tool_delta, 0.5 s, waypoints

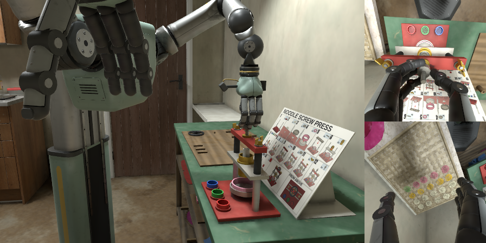R -92 30 285, 0 100 0, 33 0 94, 126, tips 0 -75 145, 23 74 147, 0 74 147, -23 74 147. L 208 198 854, 0 100 0, -8 0 100, 24, tips 0 19 145, 23 -9 144, 0 -23 147, -23 -10 144. Base. Camera 469, 0 22 98, 100 1 0

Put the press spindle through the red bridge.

R500500500 L497497501500501625485t500491497i500500500m500516495r500501500 B500500500
